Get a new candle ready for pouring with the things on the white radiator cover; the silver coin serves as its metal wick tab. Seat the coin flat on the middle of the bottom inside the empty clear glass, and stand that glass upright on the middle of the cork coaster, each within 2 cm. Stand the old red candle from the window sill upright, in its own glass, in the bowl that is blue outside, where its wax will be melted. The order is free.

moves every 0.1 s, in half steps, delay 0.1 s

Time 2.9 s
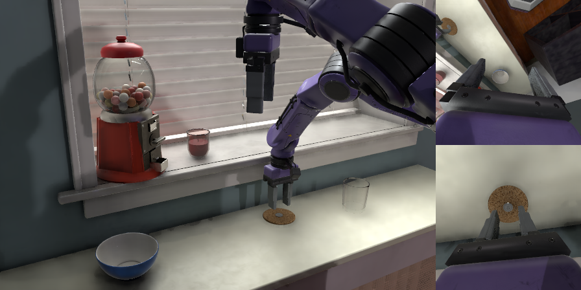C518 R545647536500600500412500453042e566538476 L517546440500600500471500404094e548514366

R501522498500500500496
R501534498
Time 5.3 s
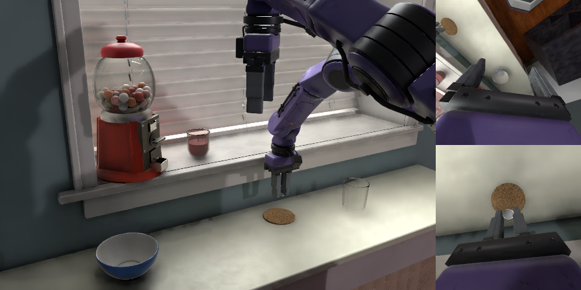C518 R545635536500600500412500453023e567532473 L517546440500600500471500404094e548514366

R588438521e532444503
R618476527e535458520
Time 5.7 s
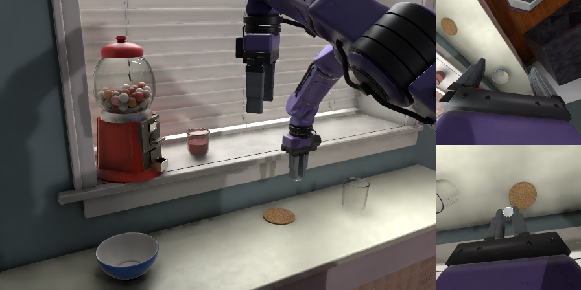C518 R560625540500600500412500453020e573520473 L517546440500600500471500404094e548514366

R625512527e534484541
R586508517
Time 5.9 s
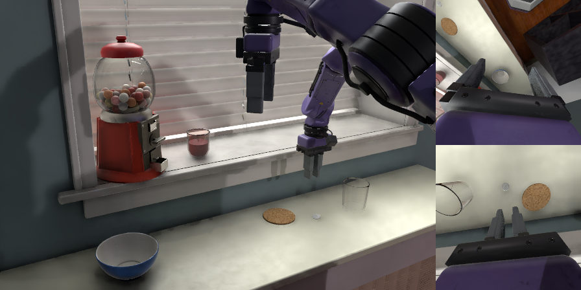C518 R572626542500600500412499453020e576518476 L517546440500600500471500404094e548514366

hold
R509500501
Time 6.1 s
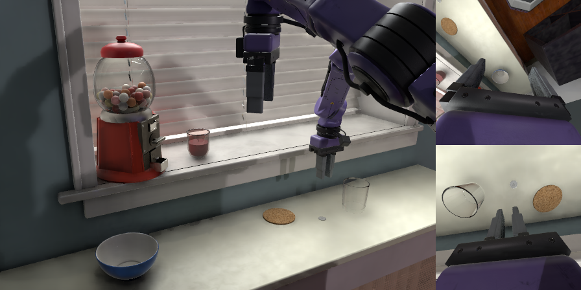C518 R580626544499600500412499453020e579517480 L518546440500600500471500404094e548514366

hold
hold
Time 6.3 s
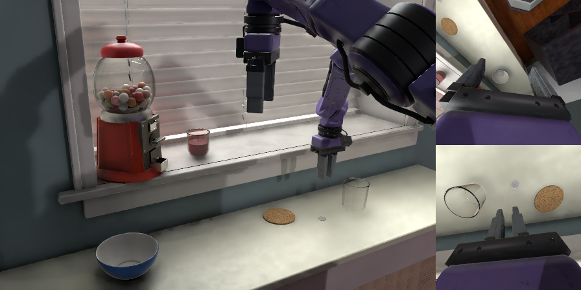C518 R580626544500600500412500453020e579517480 L517546440500600500471500404094e548514366

hold
R500514493500500500504
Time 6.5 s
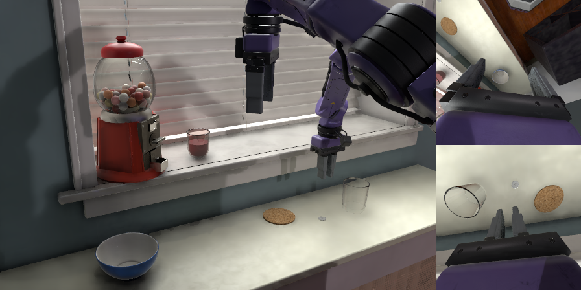C518 R580626544500600500412500453020e579517480 L517546440500600500471500404094e548514366

R496532485500500500512
R494558471
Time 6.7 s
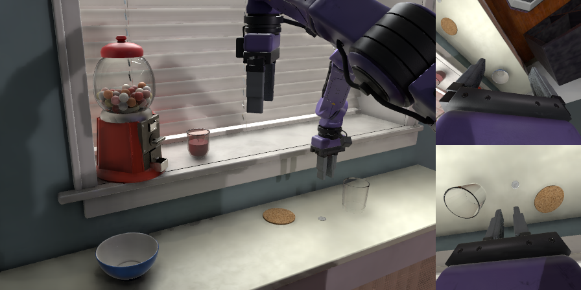C518 R580628544500600500412500453032e579517480 L518546440500600500471500404094e548514366

R491576464500500500507
R490586459
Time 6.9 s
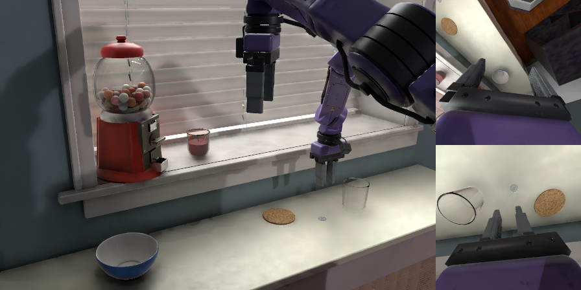C518 R579633541500600500412500453039e578519481 L517546440500600500471500404094e548514366

R490586459500500500503e480540511
R493568465
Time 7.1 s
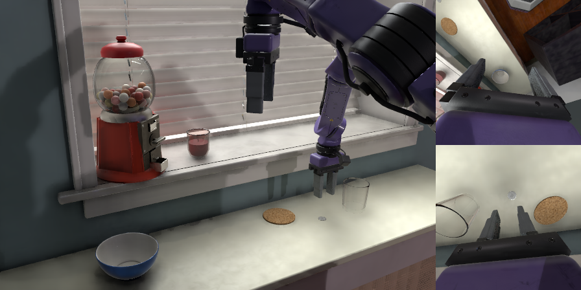C518 R578641537500600500412500453042e577522482 L517546440500600500471500404094e548514366

R496550475
R496526488
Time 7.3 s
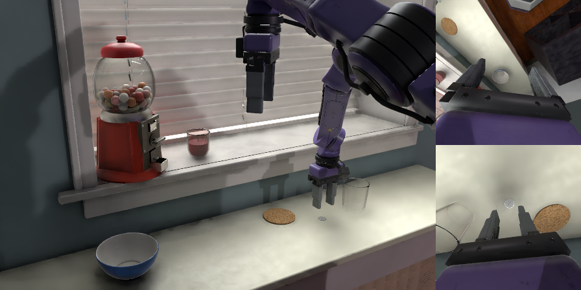C518 R578647534500600500412500453042e575525483 L517546440500600500471500404094e548514366

hold
hold
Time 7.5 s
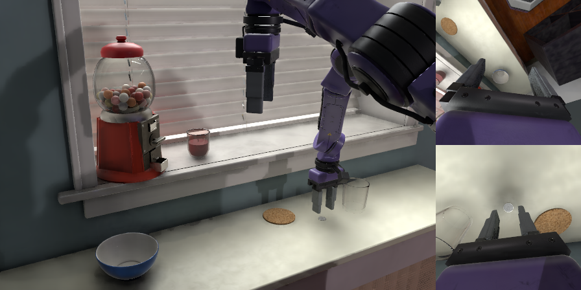C518 R577649533500600500412500453042e574527483 L517546440500600500471500404094e548514366

hold
R500512500502500501496
R501526498500500500492
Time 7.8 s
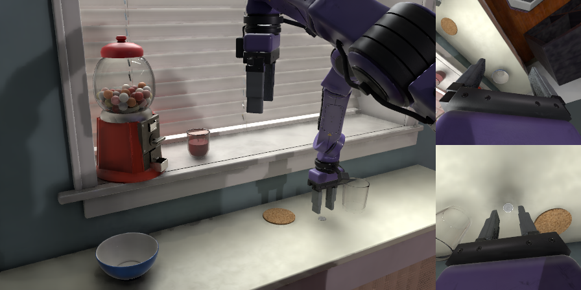C518 R577649533500600500412500453042e574527483 L517546440500600500471500404094e548514366

R501536498500500500500
R502534501
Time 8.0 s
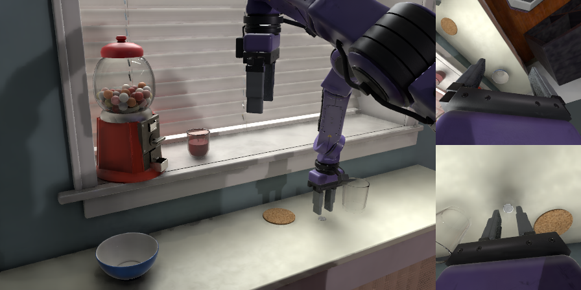C518 R577651533500600500412500453034e574528484 L517546440500600500471500404094e548514366

R500528500
R501520498
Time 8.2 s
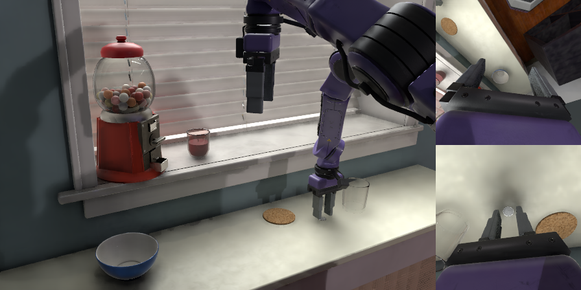C518 R577655533500600500412500453034e574530486 L517546440500600500471500404094e548514366

hold
R500504500
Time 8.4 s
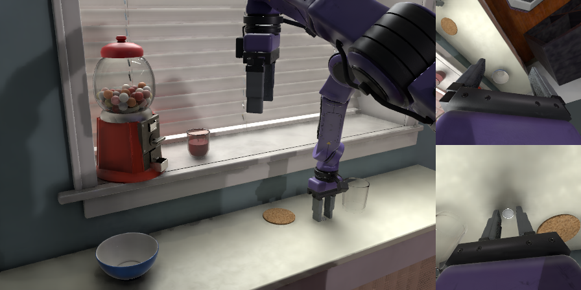C518 R577657533500600500412500453034e574532487 L517546440500600500471500404094e548514366

hold
hold
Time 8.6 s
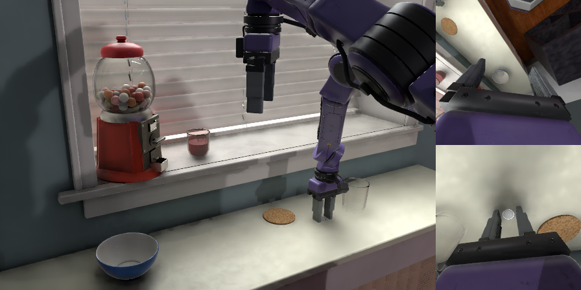C518 R577657533500600500412500453034e574532487 L517546440500600500471500404094e548514366

R500500500
R500498500500500500486
hold
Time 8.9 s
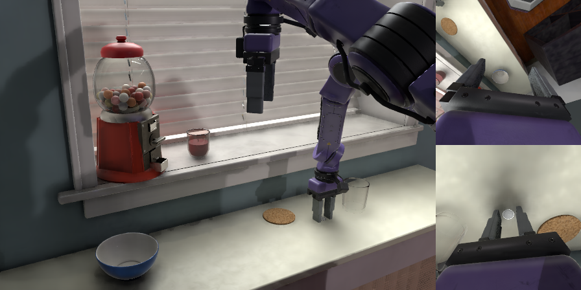C518 R577657533500600500412500453034e574532487 L517546440500600500471500404094e548514366

hold
hold
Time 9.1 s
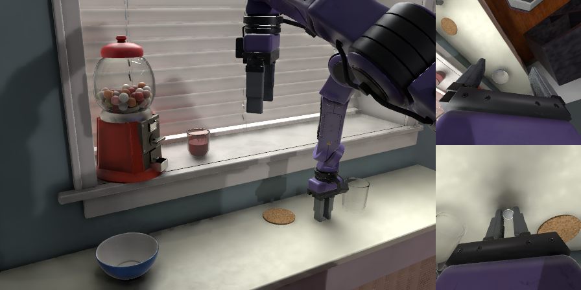C518 R577657533500600500412500453023e574532487 L517546440500600500471500404094e548514366

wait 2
R500480500
R503458502
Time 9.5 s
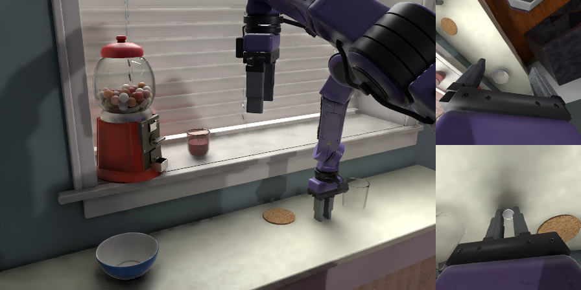C518 R577657533500600500412500453023e574532487 L517546440500600500471500404094e548514366

R513428506e507454473
R524408512e514444470
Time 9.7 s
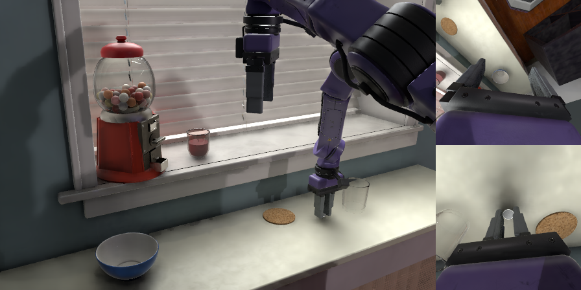C518 R578652534500600500412500453023e575529486 L517546440500600500471500404094e548514366

R537396521e521438471
R552396530e528442481
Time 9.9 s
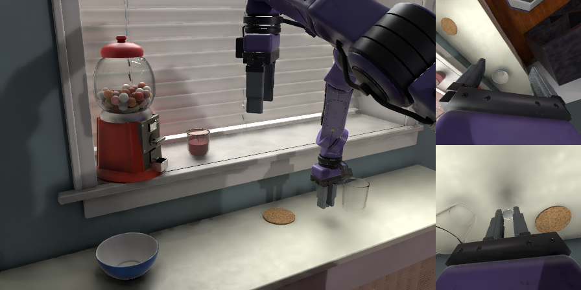C518 R580644535500600500412500453023e576525483 L517546440500600500471500404094e548514366

R573416542
R589440551
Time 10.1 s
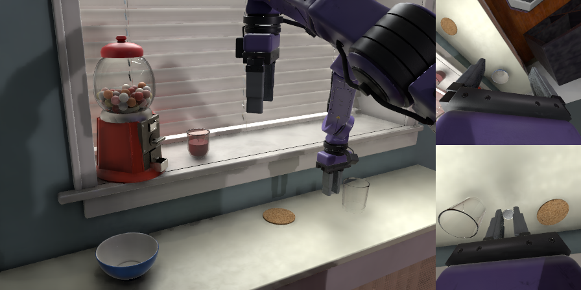C518 R585635537500600500412500453023e578519481 L517546440500600500471500404094e548514366

R597468556
R596486555
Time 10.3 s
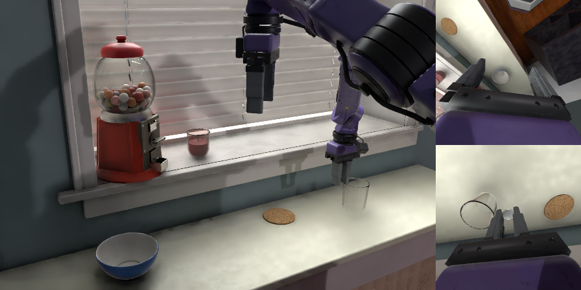C518 R593630542500600500412500453023e582516482 L517546440500600500471500404094e548514366

R578498545
R556502532
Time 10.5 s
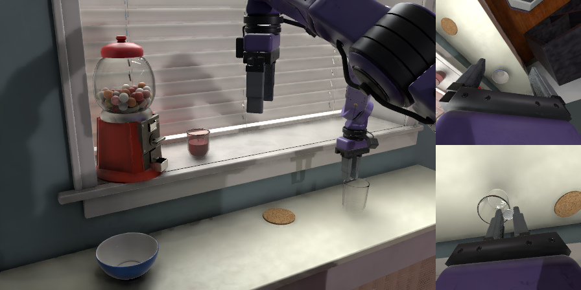C518 R601629547500600499412499453023e586515487 L518546440500600500471500404094e548514366

R530502516
R513500506
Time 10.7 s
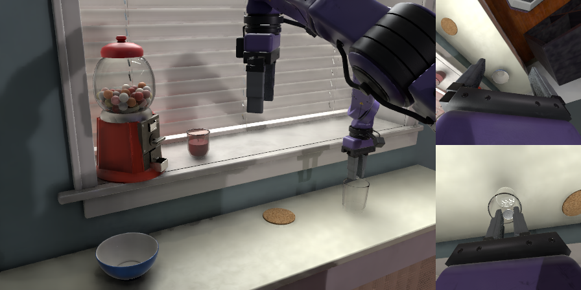C518 R606629550500600499412500453023e589516491 L518546440500600500471500404094e548514366

hold
hold
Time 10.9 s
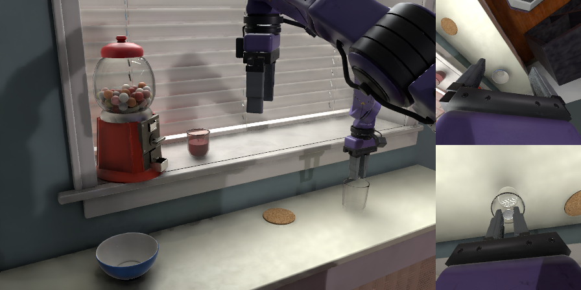C518 R606629550500600500412500453023e590516492 L517546440500600500471500404094e548514366

hold
R500516500
R500534500e494522515
